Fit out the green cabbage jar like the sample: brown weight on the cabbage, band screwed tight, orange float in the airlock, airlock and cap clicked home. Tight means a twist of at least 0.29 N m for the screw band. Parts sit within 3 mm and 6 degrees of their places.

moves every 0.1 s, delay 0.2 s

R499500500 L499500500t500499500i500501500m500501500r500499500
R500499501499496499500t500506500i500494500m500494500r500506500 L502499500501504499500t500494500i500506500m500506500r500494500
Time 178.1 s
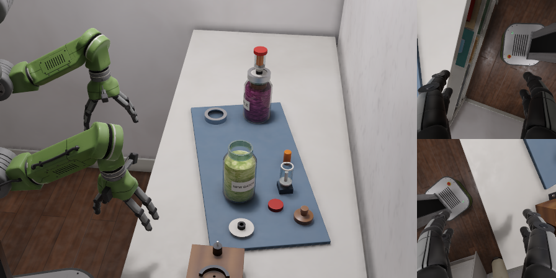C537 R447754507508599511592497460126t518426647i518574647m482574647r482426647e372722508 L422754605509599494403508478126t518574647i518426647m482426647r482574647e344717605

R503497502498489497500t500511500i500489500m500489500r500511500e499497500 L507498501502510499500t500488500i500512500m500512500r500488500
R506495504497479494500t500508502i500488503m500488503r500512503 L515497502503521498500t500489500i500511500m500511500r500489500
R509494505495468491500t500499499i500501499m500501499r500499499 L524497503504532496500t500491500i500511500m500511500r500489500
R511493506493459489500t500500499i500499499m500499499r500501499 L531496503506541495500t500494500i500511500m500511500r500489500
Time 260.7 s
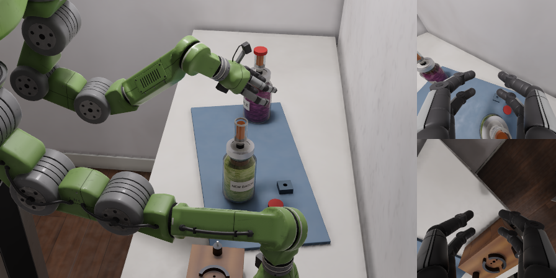C537 R533754436500600501424500435044t518470646i518530646m482530647r482470647e458694455 L534705573574558533541498409040t518528647i518472647m482471647r482528647e423708565

hold
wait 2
R499499501 L498499501
L498500502
hold
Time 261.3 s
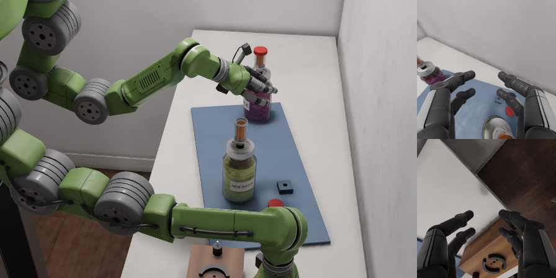C537 R533754436500600500424500435044t518470646i518530646m482530647r482470647e458694455 L535705573575557533540500408040t518528647i518472647m482471647r482528647e423709565

Le516519496
L499499500
R498499501
B500501503
B499503513
B497506528
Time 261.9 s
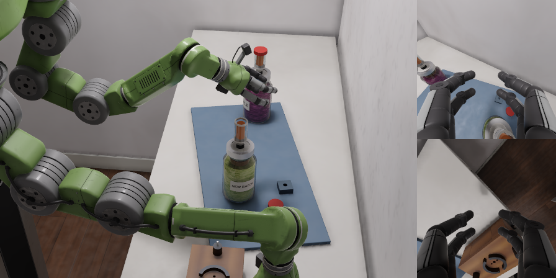C537 R533754437500600501424500435044t518470646i518530646m482530647r482470647e458694455 L534705573575557533540500409040t518528647i518472647m482471647r482528647e423709566

B495509542
B494512554
B493514563
B492515570
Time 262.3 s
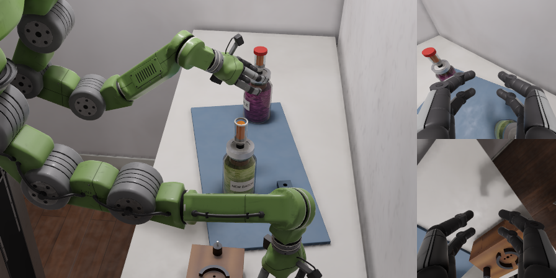C537 R539755454500600501431501428044t518470646i518530646m482530647r482470647e462694464 L528705590571557540549500413040t518528647i518472647m482471647r482528647e418709571

B491515573
B491515574
B492515571
B493514564
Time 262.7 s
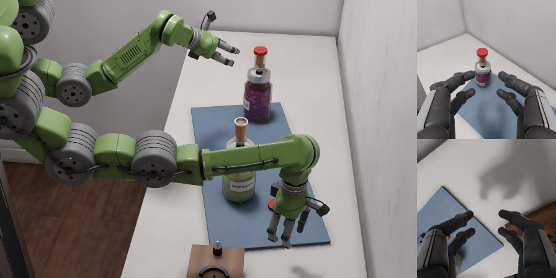C537 R547754497500600500447500415044t518470646i518530646m482530647r482470647e469694488 L507705628561558554566500425040t518528647i518472647m482471647r482528647e405709585

B494512555
B495509544
B497507531
B499504516
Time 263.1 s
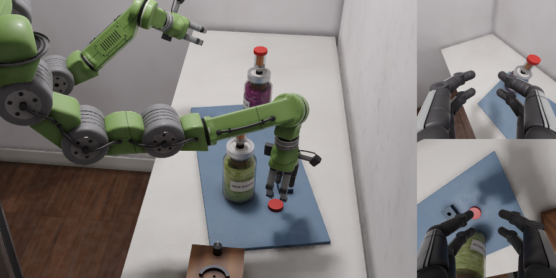C537 R546754535500600500464500407044t518470646i518530646m482530647r482470647e471694513 L483705656551558564578500438040t518528647i518472647m482471647r482528647e390709596

hold
hold
hold
hold
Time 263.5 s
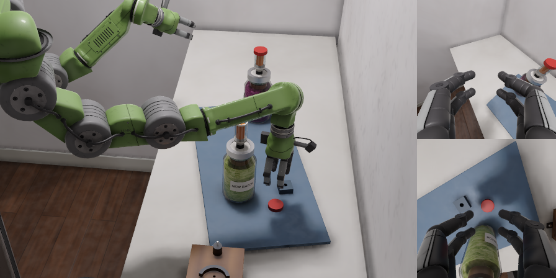C537 R545754543500600500468500405044t518470646i518530646m482530647r482470647e471694521 L477705662548557566581500441040t518528647i518472647m482471647r482528647e385709598

hold
hold
hold
hold
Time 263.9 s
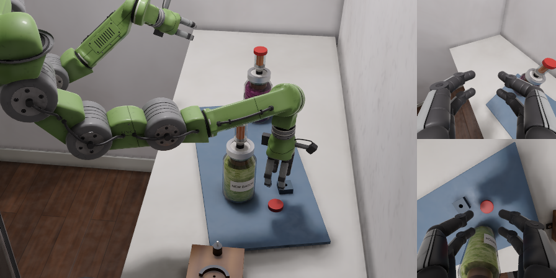C537 R545754543500600500468500405044t518470646i518530646m482530647r482470647e471694521 L477705661548557566581500441040t518528647i518472647m482471647r482528647e385709598

hold
R499505499
R498512498
R498517498
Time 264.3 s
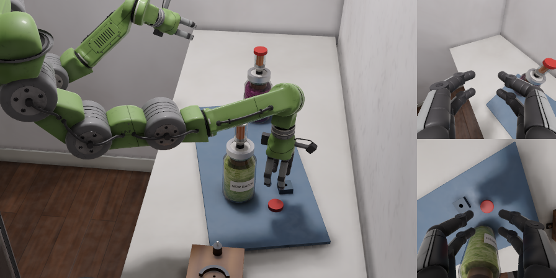C537 R545754543500600500468500405044t518470646i518530646m482530647r482470647e471694521 L477705662548557566581500441040t518528647i518472647m482471647r482528647e385709598

R498519498
R498518498
R498514499
R499507499
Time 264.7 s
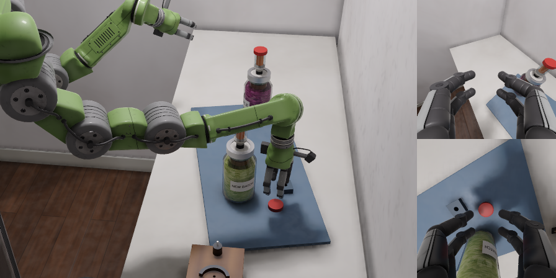C537 R545762542499600500468500405044t518470646i518530646m482530647r482470647e471697520 L477705662548557566581500441040t518528647i518472647m482471647r482528647e385709598

hold
hold
hold
hold
R499510501
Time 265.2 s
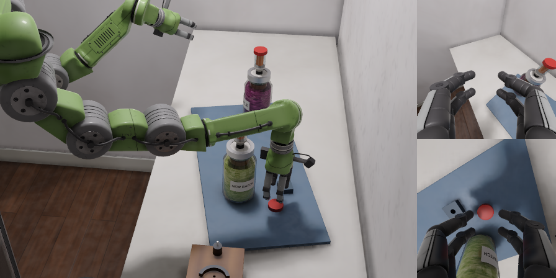C537 R545765542500600500468500405044t518470646i518530646m482530647r482470647e471698520 L477705662548557566581500441040t518528647i518472647m482471647r482528647e385709598

R499520501499500499500
R499525501
R499524501
R499519501
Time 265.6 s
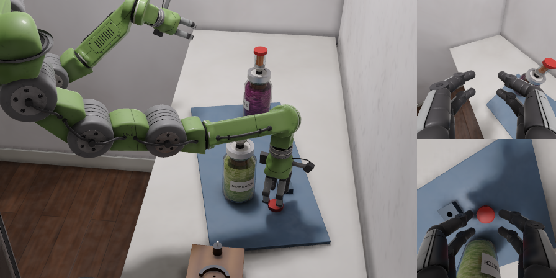C537 R545771542500600499468500405044t518470646i518530646m482530647r482470647e471699520 L477705662548557566581500441040t518528647i518472647m482471647r482528647e385709598

R498513500
hold
R499501499
hold
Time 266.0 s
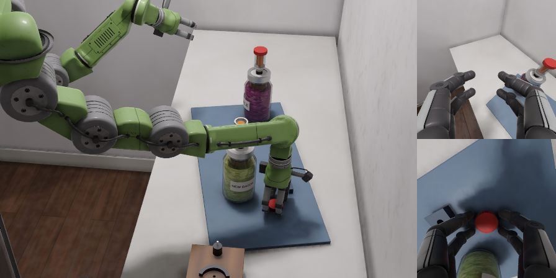C537 R545779542500600500468500405044t518470646i518530646m482530647r482470646e472700521 L477705662548557566581500441040t518528647i518472647m482471647r482528647e385709598

hold
Rt500502500i500497500m500497500r500503500
Rt500504500i500495500m500495500r500505500
Rt500504500
Rt500504500i500495500m500495500r500505500
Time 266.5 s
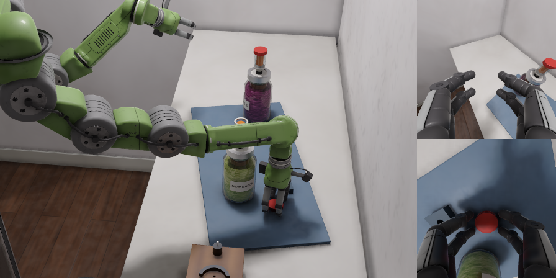C537 R545779542500600500468500405043t518470646i518529646m482530647r482470646e472700521 L477705662548557566581500441040t518528647i518472647m482471647r482528647e385709598

Rt500504500i500495500m500495500r500505500
R498501500t500504500i500495500m500494500r500505500
Rt500504500i500495500r500505500
Rt500504500i500495500r500505500
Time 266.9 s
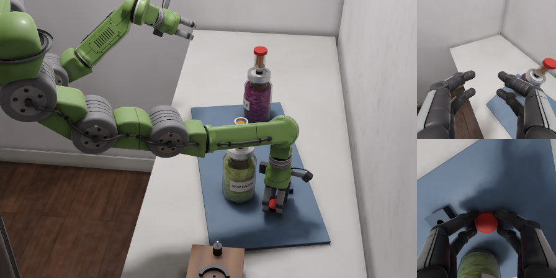C537 R545779542500600500468500405031t518476646i518523646m482528647r482474647e472700521 L477705662548557566581500441040t518528647i518472647m482471647r482528647e385709598

Rt500504500i500501500m500494499r500501500
Rt500499500m500493499
Rr500499500
Rt500501500i500498500m500499500r500501500
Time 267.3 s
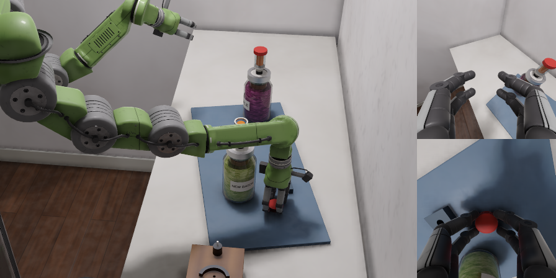C537 R545779542500600499468500405025t518480646i518521647m482526647r482478647e472700521 L477705661548557566581500441040t518528647i518472647m482471647r482528647e385709598

Rt500506499i500491498m500493498r500507498
Rt500511497i500485495m500486496r500514496
R498500500t500512496i500482494m500482494r500518494
R498495500i500483494m500485495
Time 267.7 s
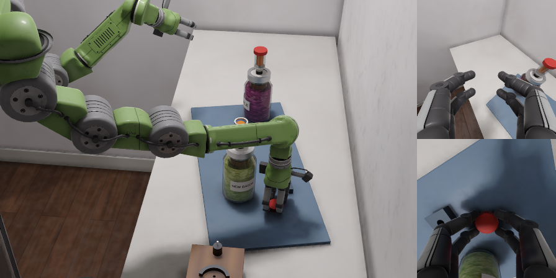C537 R545779542501600500468500405025t518480646i518521647m482523647r482478646e472700521 L477705662548557566581500441040t518528647i518472647m482471647r482528647e385709598

R498489500
R497477500500502500500
R495466500499503499500
R493456502498505499500
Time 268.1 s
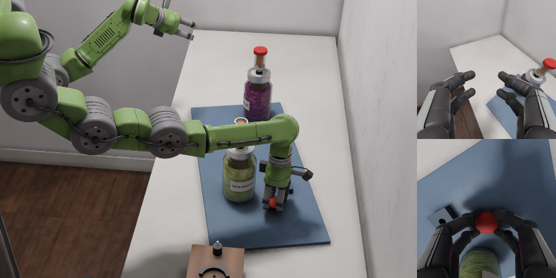C537 R545777543501600500468500405021t519482646i518519646m482520646r482480646e472701521 L477705662548557566581500441040t518528647i518472647m482471647r482528647e385709598

R491450503498508499500
R491446504498509498500
R491445503498509498500
R490445503497509499500
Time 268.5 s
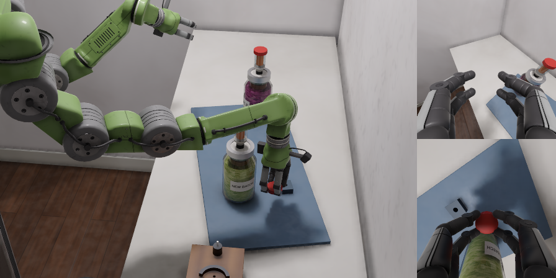C537 R543760543503600498460499408021t519482646i518519646m482520646r482480646e468699521 L477705661548557566581500441040t518528647i518472647m482471647r482528647e385709598

R490445504497509499500
R491445504498510499500
R490445504498510498500
R489446504498509498500
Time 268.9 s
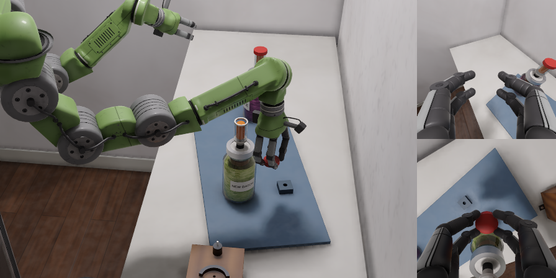C537 R540737545506600494448498414021t519482646i518519646m482520646r482481646e465692523 L477705662548557566581500441040t518528647i518472647m482471647r482528647e385709598

R487449506498509498500
R480458512498510498500
R472470518498510498500
R466483523498509498500
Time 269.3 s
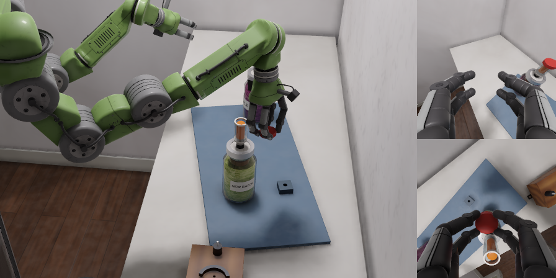C537 R536715546509599491437499422021t519482646i518519646m482520646r482481646e463679525 L477705662548557566581500441040t518528647i518472647m482471647r482528647e385709598

R464492525498508498500
R471498520499506499500
R480499513499504500500
R490499506
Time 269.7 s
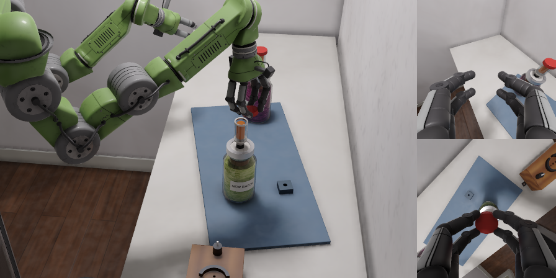C537 R523706555512599488427500431021t519482646i518519646m482520646r482481646e453675528 L477705662548557566581500441040t518528647i518472647m482471647r482528647e385709598

hold
R499500499
hold
hold
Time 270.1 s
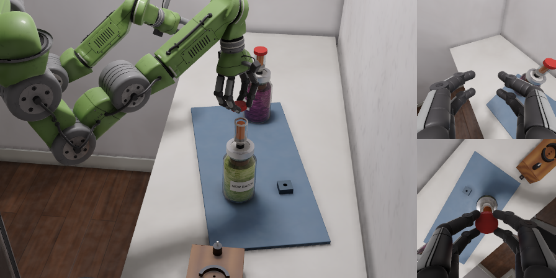C537 R518706559512598486425500434021t519482646i518519646m482520646r482481646e450674530 L477705662548557566581500441040t518528647i518472647m482471647r482528647e385709598

hold
R499506498
R501513496
R502516495501501500500
